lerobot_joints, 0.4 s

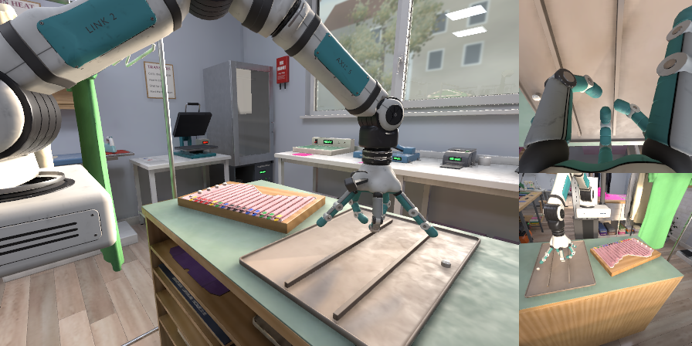R joints 21 49 78 0 53 -57, 657 -229 49, 0 1 -100, 82 58 0, 27, tips 0 -22 132, 113 -37 129, 13 17 132, -12 17 132, -112 -36 130. Torso joints 706. Base. Camera 108 -492 299, 62 75 -21, 77 -64 -2
{"j1.pos": 21.2, "j2.pos": 49.1, "j3.pos": 78.0, "j4.pos": 0.4, "j5.pos": 52.9, "j6.pos": -56.6, "grip.pos": 17, "thumb_x.pos": 0.0, "thumb_y.pos": -21.7, "thumb_z.pos": 132.3, "index_x.pos": 112.8, "index_y.pos": -36.6, "index_z.pos": 129.2, "middle_x.pos": 12.7, "middle_y.pos": 16.9, "middle_z.pos": 132.5, "ring_x.pos": -12.2, "ring_y.pos": 16.9, "ring_z.pos": 132.4, "little_x.pos": -111.6, "little_y.pos": -36.0, "little_z.pos": 130.4, "t1.pos": 706.3, "forward.pos": 0.0, "left.pos": 0.0, "turn_left.pos": 0.0}

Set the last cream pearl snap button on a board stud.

{"j1.pos": 27.9, "j2.pos": 60.2, "j3.pos": 57.9, "j4.pos": 0.2, "j5.pos": 61.8, "j6.pos": -51.3, "grip.pos": 17, "thumb_x.pos": 0.0, "thumb_y.pos": -21.7, "thumb_z.pos": 132.1, "index_x.pos": 113.7, "index_y.pos": -36.4, "index_z.pos": 128.3, "middle_x.pos": 12.8, "middle_y.pos": 17.0, "middle_z.pos": 132.4, "ring_x.pos": -12.4, "ring_y.pos": 17.0, "ring_z.pos": 132.4, "little_x.pos": -113.0, "little_y.pos": -36.2, "little_z.pos": 129.6, "t1.pos": 706.3, "forward.pos": 0.0, "left.pos": 0.0, "turn_left.pos": 0.0}
